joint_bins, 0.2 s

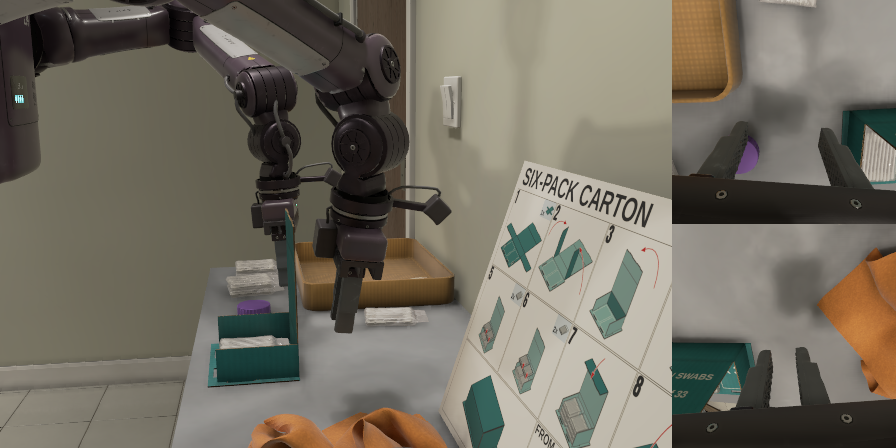R joints 104 39 -122 87 -64 24 -40, 510 -205 109, -13 17 -98, -4 -98 -17, 21. L joints 102 26 -120 99 -62 3 -28, 482 103 84, 7 -2 -100, -19 -98 0, 64. Torso joints 745. Base. Camera 359 -986 373, 18 97 -19, 98 -19 -2

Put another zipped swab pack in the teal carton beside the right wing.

128 128 128 128 128 128 128 48 123 111 127 86 129 144 103 149 128 128 128 128
